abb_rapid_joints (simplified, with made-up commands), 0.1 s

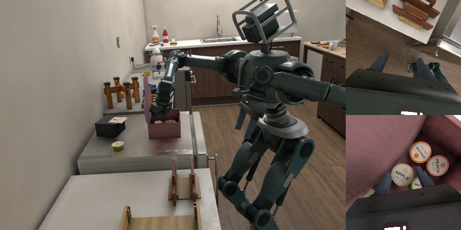R joints 104 27 -112 91 -96 87 126, 528 -183 111, 17 -33 -93, -90 -45 -1, 65. L joints 114 86 -93 130 -86 88 33, 372 328 222, 33 -7 -94, -21 -98 0, 75. Torso joints 345. Base. Camera 947 1156 671, -33 -88 -35, -92 38 -7
T_ROB_R: MoveAbsJ [103.7,27.4,-112.0,90.8,-96.1,86.6,126.1], v10, fine, tool0;
T_ROB_R: g_MoveTo 65.1;
T_ROB_L: MoveAbsJ [114.1,85.8,-93.0,130.0,-85.8,88.3,32.7], v10, fine, tool0;
T_ROB_L: g_MoveTo 74.9;
Set_torso [345.1];
Set_base [0.0,0.0,0.0];

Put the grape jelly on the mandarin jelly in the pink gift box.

T_ROB_R: MoveAbsJ [104.2,27.5,-111.7,90.9,-95.6,87.1,125.9], v20, fine, tool0;
T_ROB_R: g_MoveTo 71.1;
Set_base [0.0,0.1,0.0];
